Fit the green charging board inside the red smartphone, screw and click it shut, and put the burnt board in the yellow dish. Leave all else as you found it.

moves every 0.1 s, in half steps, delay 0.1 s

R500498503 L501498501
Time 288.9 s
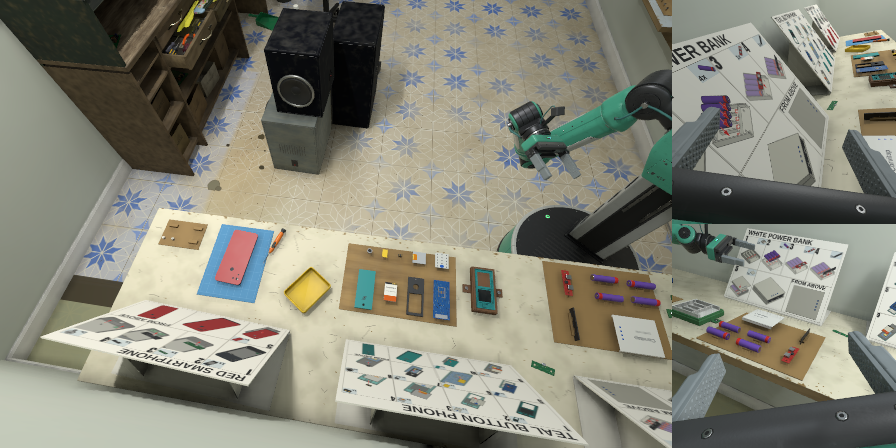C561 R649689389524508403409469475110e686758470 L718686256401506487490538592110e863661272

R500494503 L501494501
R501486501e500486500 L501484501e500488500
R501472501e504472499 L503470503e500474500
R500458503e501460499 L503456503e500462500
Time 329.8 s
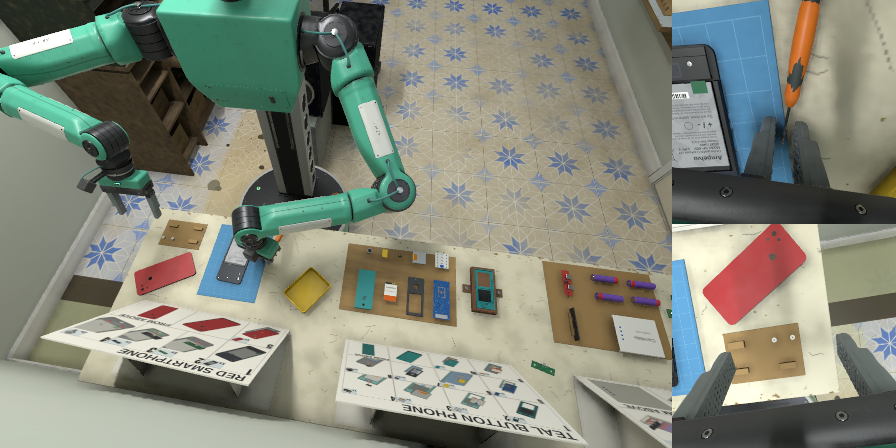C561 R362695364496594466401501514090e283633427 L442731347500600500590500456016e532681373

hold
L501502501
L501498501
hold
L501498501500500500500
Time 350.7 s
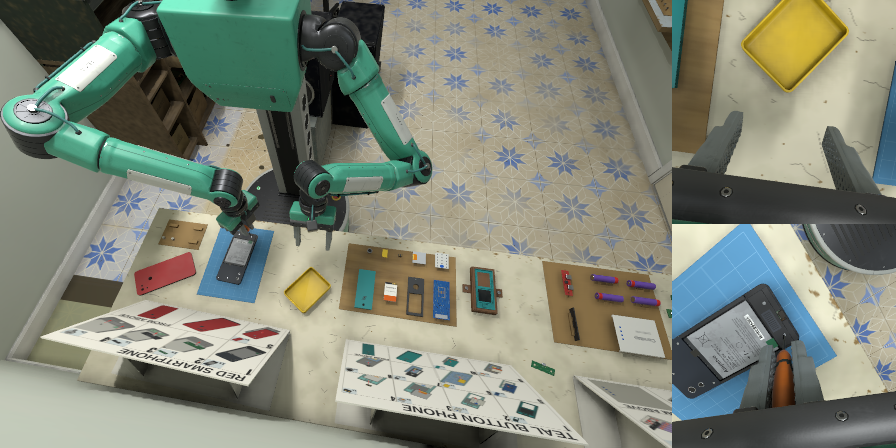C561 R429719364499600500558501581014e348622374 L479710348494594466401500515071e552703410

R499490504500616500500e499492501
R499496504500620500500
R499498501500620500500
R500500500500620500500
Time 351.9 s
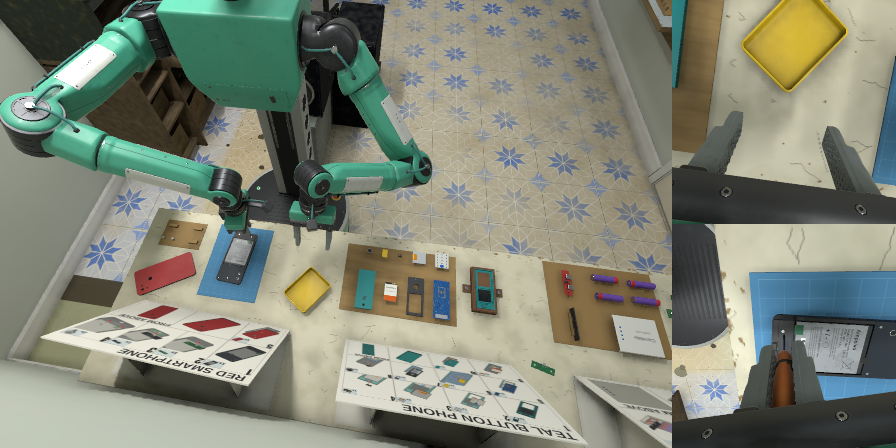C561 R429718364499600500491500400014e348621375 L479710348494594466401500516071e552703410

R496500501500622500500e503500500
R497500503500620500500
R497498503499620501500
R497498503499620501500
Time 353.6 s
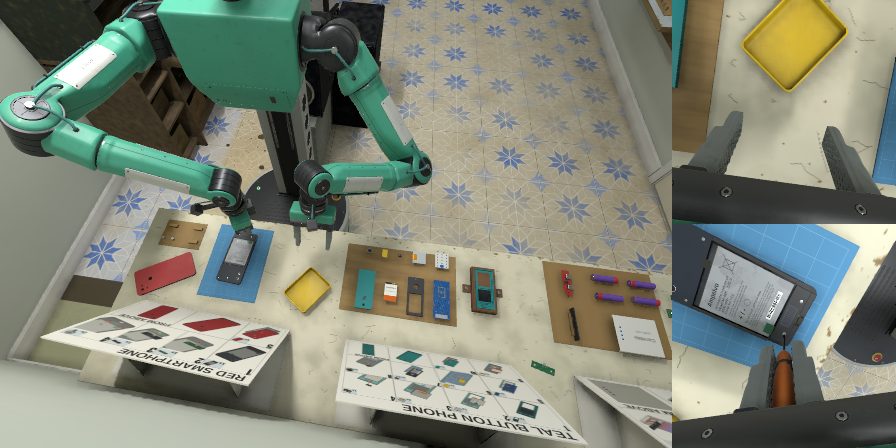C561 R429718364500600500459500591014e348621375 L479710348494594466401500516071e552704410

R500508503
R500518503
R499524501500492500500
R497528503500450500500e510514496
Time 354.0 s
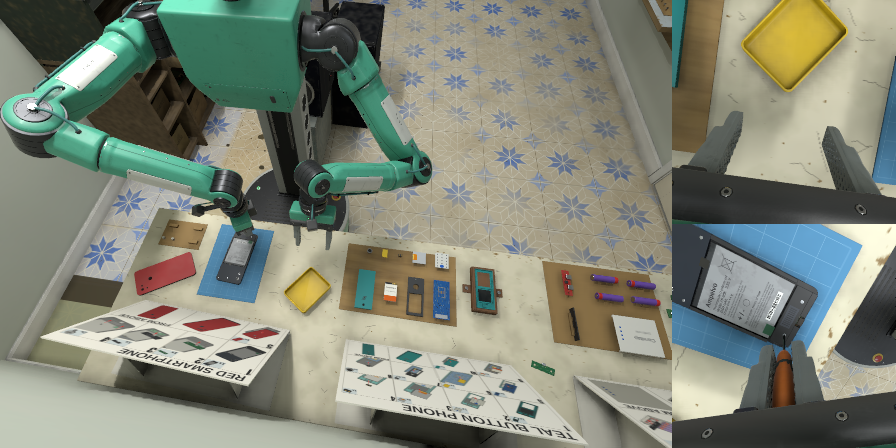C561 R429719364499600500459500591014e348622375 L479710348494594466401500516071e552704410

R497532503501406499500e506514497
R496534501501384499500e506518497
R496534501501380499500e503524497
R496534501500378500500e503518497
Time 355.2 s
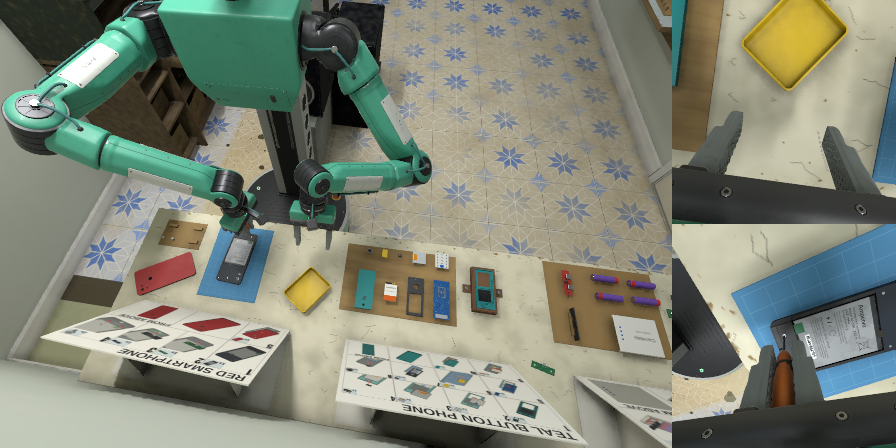C561 R430719364500600500474500404014e349621374 L479710349494594466401500516071e552704409

R496534501499378499500e503518497
R496534501501378499500e503516497
R496534501500378500500e507520496
R496534501499378499500e503520497
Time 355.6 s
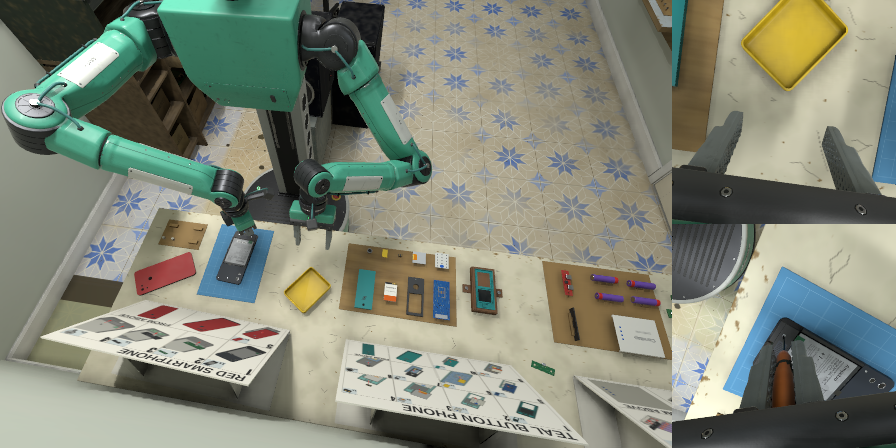C561 R430719364499600500558501418014e350620374 L479710349494594466401500516071e552704409

R496534501499378499500e503520497
R494534500501378499500e503520497
R494534500501378499500e503516497
R496534501500380497500e503520497
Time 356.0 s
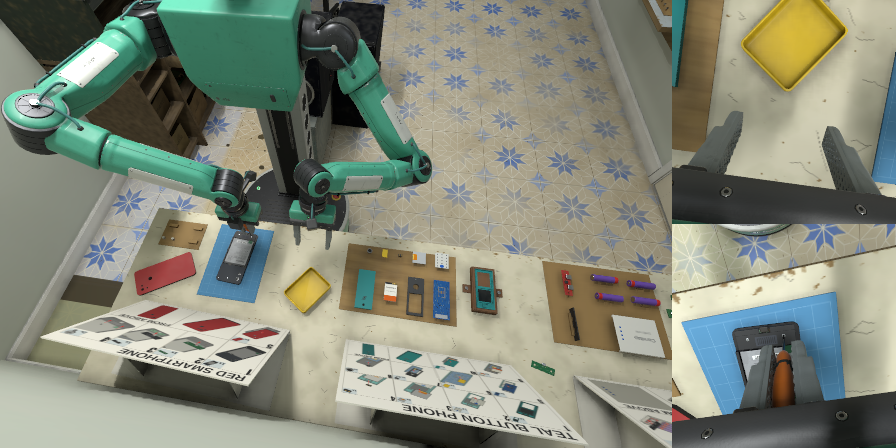C561 R430719364499600501600501494014e350620374 L479710349494594466401500516071e552704410

R496534501499380499500e503518497
R496534501499378499500e503520497
R496532501500386500500e500518497
R497514500500428500500e499508499
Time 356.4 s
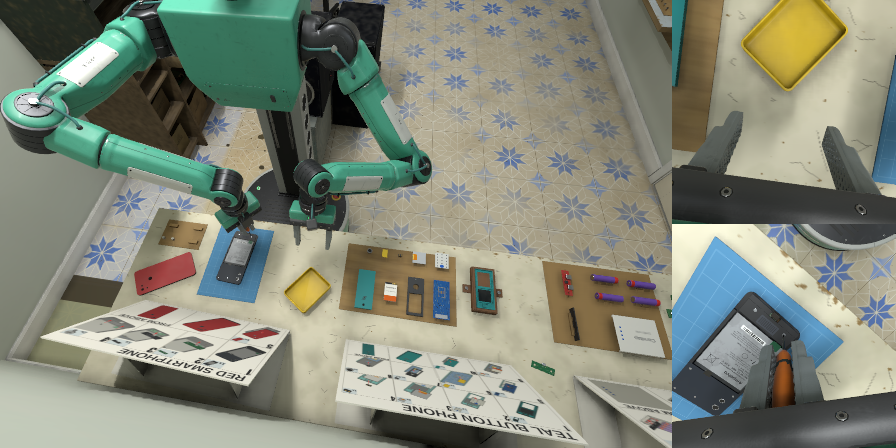C561 R429719364499600500562501579014e349620374 L479710349494594466401500516071e552704409

R499498501500480500500e500498500
R499492501500544500500
R500488503500592500500
R500490506500614500500e506490500
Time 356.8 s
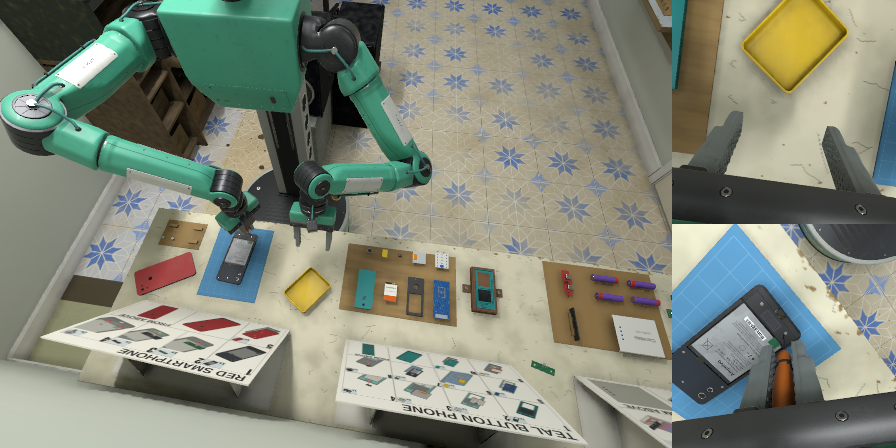C561 R429719364499600500571501571014e349619375 L479710348494594466401500515071e552704410

R501496504499620501500
R501498501499622501500
R497500500500622500500
R497500500500620500500e503498500
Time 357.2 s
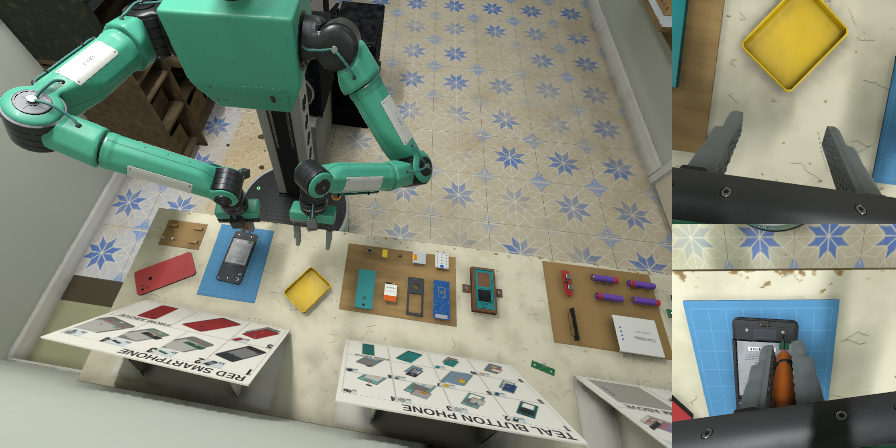C561 R430718364499600500598501479014e350617375 L480710348494594466401500516071e552703410

R497500500499620501500
R499498501499620501500
R499498501499620501500
R499500501500620500500e503494500
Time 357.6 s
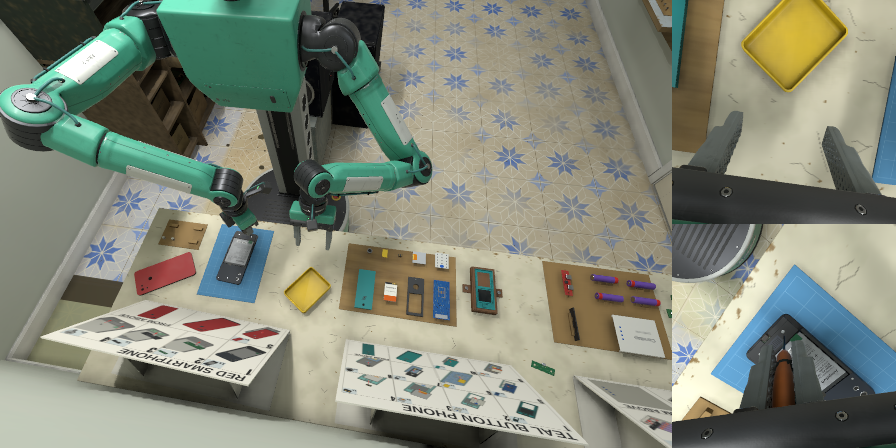C561 R430718364499600500555501417014e351616375 L479710348494594466401500516071e552704410

R499500501499622499500
R499500501497622500500
R497500503499620501500
R497498503500620500500e506496500
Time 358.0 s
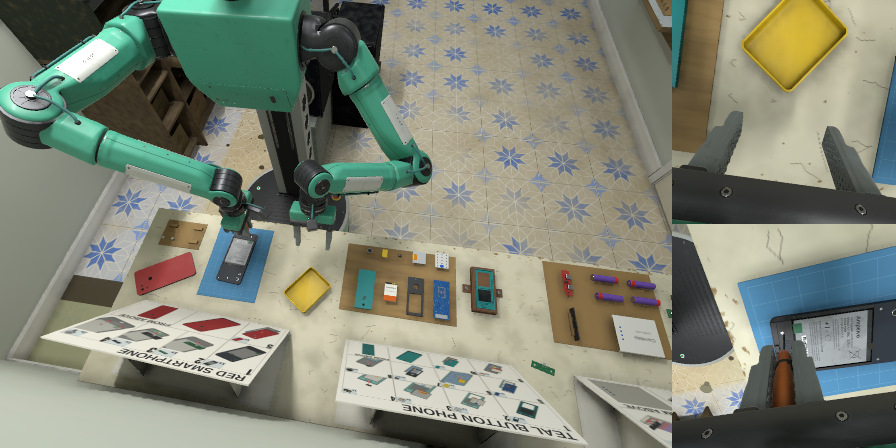C561 R430718363500600500460500408014e351615375 L479710348494594466401500516071e552703410

R497498503500622500500
R497498503499622501500
R497500503499620501500e508490500
R497500503500620500500
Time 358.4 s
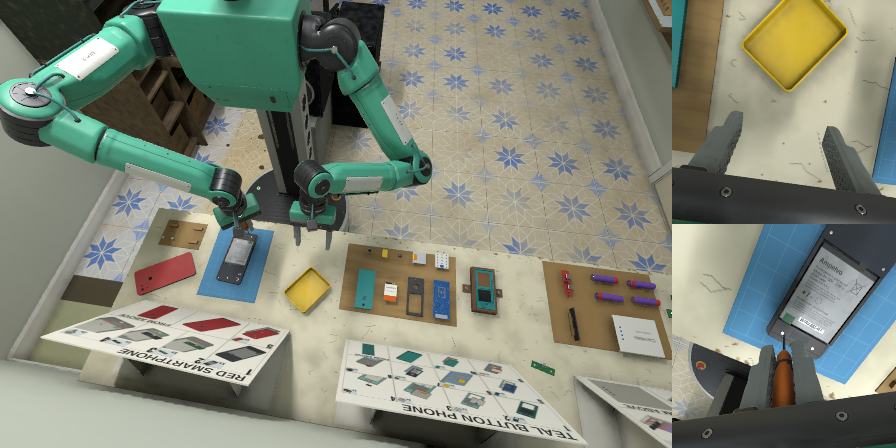C561 R429718364499600500407499463014e352613375 L479710348494594466401500516071e552703410

R497498503500620500500
R497498503501622501500e510486501
R499500504500620503500
R500498503499618501500
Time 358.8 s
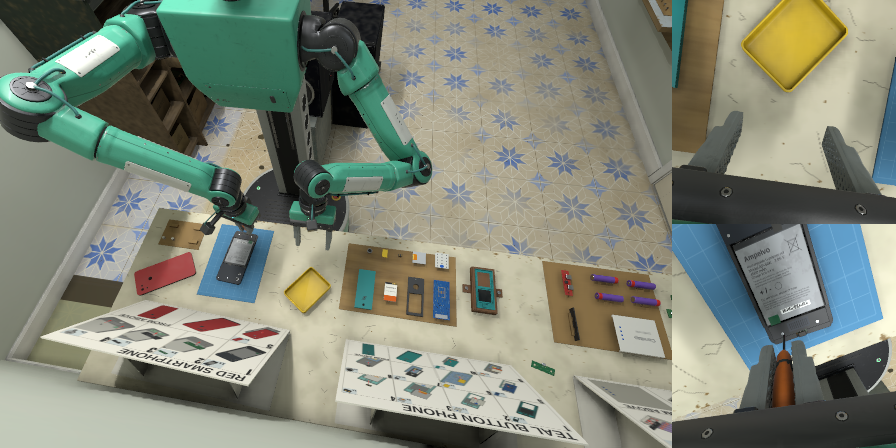C561 R429718364500600500413500549014e354610375 L479710348494594466401500516071e552704410

R499498504499608501500
R497498503500568500500
R499500501500526500500
hold
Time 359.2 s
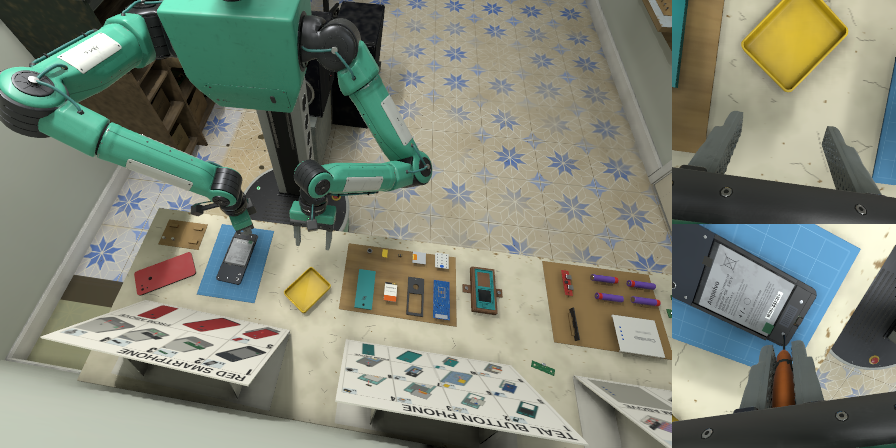C561 R429718364499600500458500591014e356608375 L479710348494594466401500516071e552704410

hold
hold
R500502503
R500508503
R500518503
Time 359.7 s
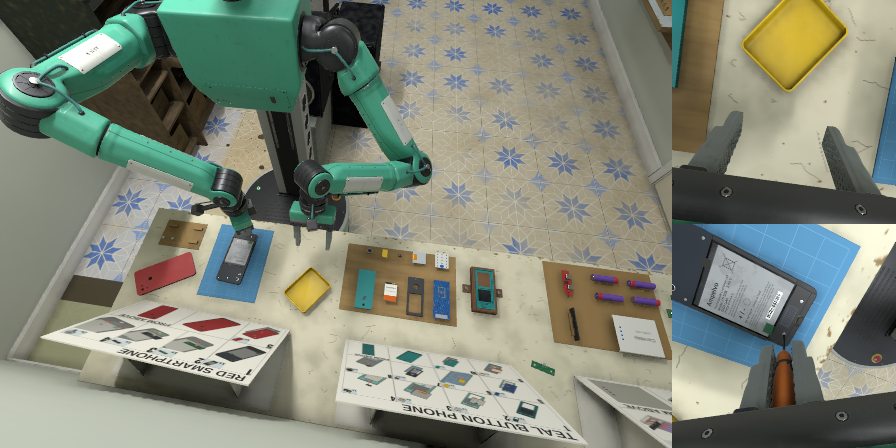C561 R429718364499600500459500591014e356608375 L479710348494594466401500516071e552704410

R499524501500492500500
R499528501500454497500
R497534503500412497500
R496534501501390499500e497530494
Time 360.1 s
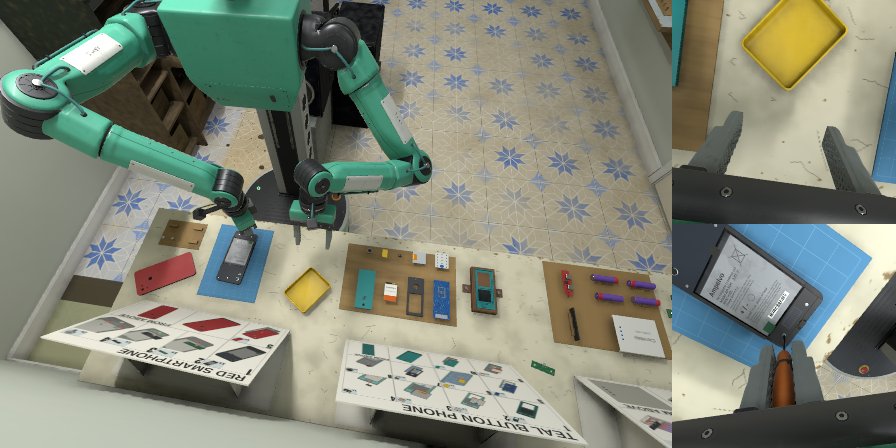C561 R430719364499600499432500573014e356610375 L479710349494594466401500516071e552704410

R496534501501384499500e500530494
R496534501501384499500e497530494
R496534501501384499500e497530494
R496534501501384499500e500532494
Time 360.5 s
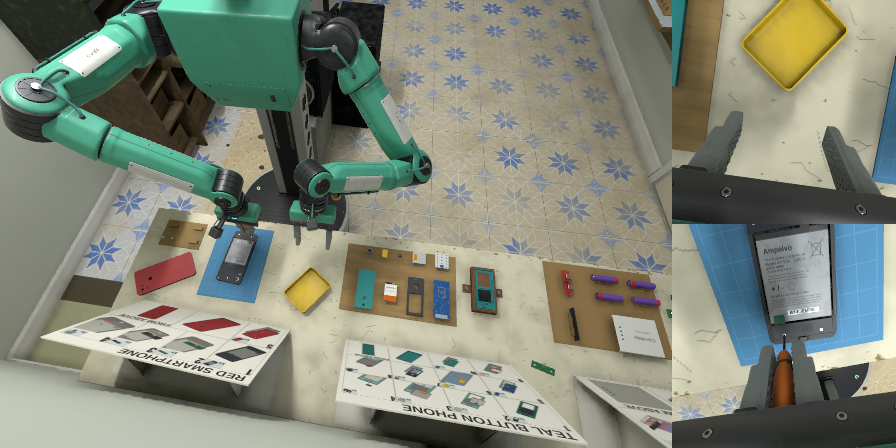C561 R430719364500600500400500508014e355611375 L479710349494594466401500516071e552704410

R496534501500384500500e500530494
R497534500500384500500e500528494
R497534500501384499500e500530494
R496534501500384497500e499526496
